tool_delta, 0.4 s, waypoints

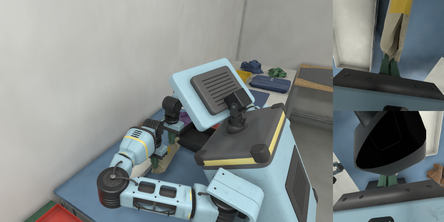R 20 692 887, -1 100 -1, -84 0 55, 2. L -59 731 761, 0 100 -1, 84 -1 -55, 3. Base. Camera 821, 0 50 86, 100 1 0

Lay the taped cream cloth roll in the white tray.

R504507477500500500498 L496493495499500499497 B500500500
